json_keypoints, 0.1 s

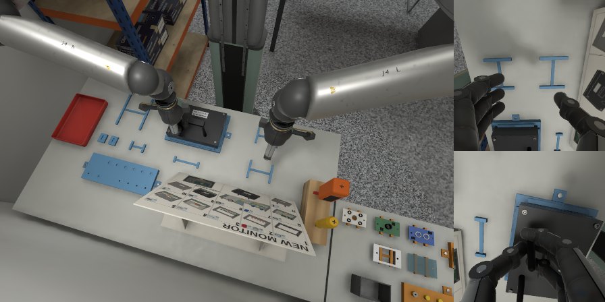R 324 -99 85, 0 0 -100, -96 -27 0, 6, tips 0 -11 144, 23 -2 143, 0 13 148, -23 0 143. L 330 225 130, -1 0 -100, 99 -11 -1, 69, tips 0 44 145, 23 -43 147, 0 -43 147, -23 -43 147. Base. Camera 621 170 789, -33 -11 -94, -26 96 -2
{"right": {"points": [324.4, -99.4, 204.7, 336.9, -95.5, 84.6, 311.4, -102.7, 84.7], "thumb": [0.0, -10.8, 143.9], "index": [23.0, -2.4, 143.1], "middle": [0.0, 13.4, 147.6], "ring": [-23.0, -0.1, 143.3]}, "left": {"points": [330.7, 224.8, 249.6, 373.9, 220.5, 129.3, 285.6, 230.0, 130.0], "thumb": [0.0, 44.0, 145.1], "index": [23.0, -42.5, 146.9], "middle": [0.0, -42.5, 146.9], "ring": [-23.0, -42.5, 146.9]}, "base": [0.0, 0.0, 0.000]}

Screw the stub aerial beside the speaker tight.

{"right": {"points": [325.2, -98.3, 205.0, 334.9, -99.6, 85.0, 315.2, -96.2, 85.0], "thumb": [0.0, 0.2, 138.8], "index": [23.0, -2.6, 143.1], "middle": [0.0, -2.7, 141.5], "ring": [-23.0, -0.6, 143.3]}, "left": {"points": [330.8, 224.9, 249.6, 374.1, 220.6, 129.2, 285.5, 230.1, 130.0], "thumb": [0.0, 44.5, 145.1]}}
